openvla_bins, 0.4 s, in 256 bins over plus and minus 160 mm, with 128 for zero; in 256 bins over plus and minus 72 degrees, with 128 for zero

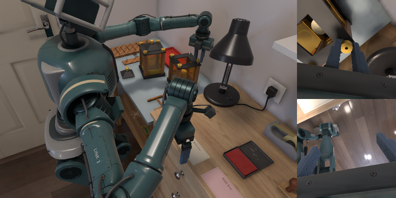R 83 138 693, 0 75 66, 30 63 -72, 110. L 258 -205 1167, 0 75 66, 84 35 -41, 21. Base. Camera 1597, 0 -75 -67

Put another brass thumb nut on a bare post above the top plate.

128 128 128 128 128 128 255 128 130 131 128 128 128 34 128 128 128
